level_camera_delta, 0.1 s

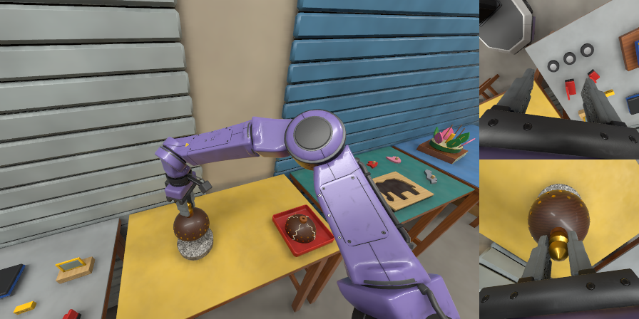R -168 475 395, 0 100 0, -28 0 -96, 27. L -446 427 -22, 0 100 0, -96 0 28, 70. Base. Head -29 36. Camera 1483, 0 58 81, 100 0 0

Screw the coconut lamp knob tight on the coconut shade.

R500501500500499500513 L500500500 B500500500
